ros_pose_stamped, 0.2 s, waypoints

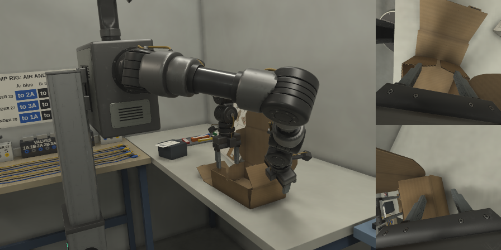R 511 -249 92, 40 54 -74, 4 -82 -57, 62. L 482 44 85, 0 0 -100, 100 7 0, 78. Base. Camera -185 -1114 540, 39 90 -21, 91 -41 -7
right_pose: {position: {x: 0.5105, y: -0.2489, z: 0.0925}, orientation: {x: -0.933, y: 0.043, z: -0.200, w: 0.297}}
right_gripper: {position: 0.0624}
left_pose: {position: {x: 0.4823, y: 0.0441, z: 0.0853}, orientation: {x: -0.682, y: -0.731, z: 0.000, w: 0.002}}
left_gripper: {position: 0.0784}
base: {forward: 0.0000, left: 0.0000, turn_left: 0.000}

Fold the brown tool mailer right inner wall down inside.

right_pose: {position: {x: 0.5115, y: -0.2488, z: 0.0918}, orientation: {x: -0.933, y: 0.043, z: -0.200, w: 0.297}}
right_gripper: {position: 0.0635}
left_pose: {position: {x: 0.4779, y: 0.0438, z: 0.0726}, orientation: {x: -0.683, y: -0.730, z: 0.000, w: 0.000}}
left_gripper: {position: 0.0803}
base: {forward: 0.0001, left: 0.0000, turn_left: 0.000}
